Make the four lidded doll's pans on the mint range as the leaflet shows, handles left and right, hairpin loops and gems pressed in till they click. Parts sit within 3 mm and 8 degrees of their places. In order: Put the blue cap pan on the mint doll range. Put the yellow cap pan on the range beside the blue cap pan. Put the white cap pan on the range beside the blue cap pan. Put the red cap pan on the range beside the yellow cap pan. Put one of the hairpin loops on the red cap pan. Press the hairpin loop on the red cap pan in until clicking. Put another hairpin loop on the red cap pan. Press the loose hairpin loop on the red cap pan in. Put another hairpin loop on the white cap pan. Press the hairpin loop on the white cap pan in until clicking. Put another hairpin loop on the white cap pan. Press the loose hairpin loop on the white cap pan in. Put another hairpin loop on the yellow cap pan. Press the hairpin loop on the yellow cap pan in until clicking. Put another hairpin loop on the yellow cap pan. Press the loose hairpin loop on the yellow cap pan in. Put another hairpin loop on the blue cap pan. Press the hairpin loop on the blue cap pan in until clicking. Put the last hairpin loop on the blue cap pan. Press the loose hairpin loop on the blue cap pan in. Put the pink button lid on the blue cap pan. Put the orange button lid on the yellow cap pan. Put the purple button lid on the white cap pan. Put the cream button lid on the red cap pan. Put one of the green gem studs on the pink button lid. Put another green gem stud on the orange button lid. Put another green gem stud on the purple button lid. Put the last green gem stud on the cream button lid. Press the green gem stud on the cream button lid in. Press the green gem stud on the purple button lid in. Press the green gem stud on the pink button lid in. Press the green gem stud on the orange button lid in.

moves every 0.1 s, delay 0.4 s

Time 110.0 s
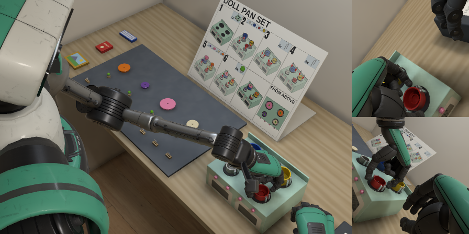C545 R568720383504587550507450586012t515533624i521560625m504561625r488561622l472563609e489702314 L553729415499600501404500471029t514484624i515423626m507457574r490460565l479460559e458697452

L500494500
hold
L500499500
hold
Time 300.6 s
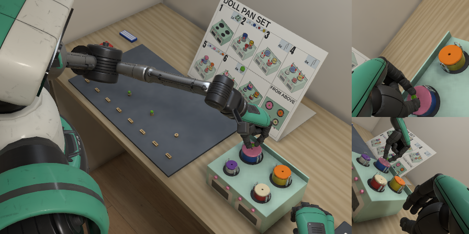C545 R568720383504587550507450586012t515533624i521560625m504561625r488561622l472563609e489702314 L550723447499600499405499469000t515464624i516442625m507456569r490459561l479460555e452684480

hold
Lt500497499i500503499
Lt500501500i500501500
Li500499500
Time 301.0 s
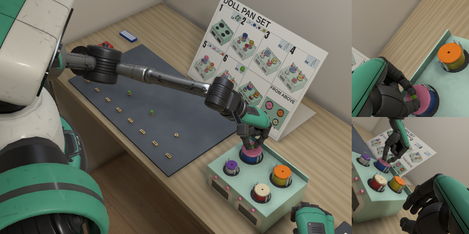C545 R568720383504587550507450586012t515533624i521560625m504561625r488561622l472563609e489702314 L550724448499600499405499469000t515464624i516442625m507456569r490459561l479460555e452684480

Lt500501500i500498500
Lt500502500i500497500
hold
Lt500502500m500500501r500500501l500500501
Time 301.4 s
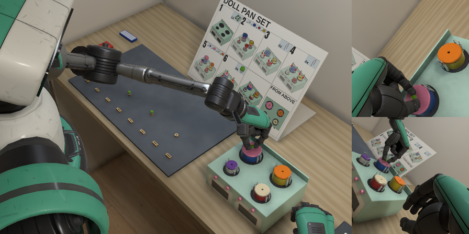C545 R568720383504587550507450586012t515533624i521560625m504561625r488561622l472563609e489702314 L550724448499600499405499469000t515464624i516442626m507456569r490459561l479460555e452684480

Lm500500502r500500502l500500502
Lr500501503
Lm500500502r500501503l500500502
Lm500500502r500500502
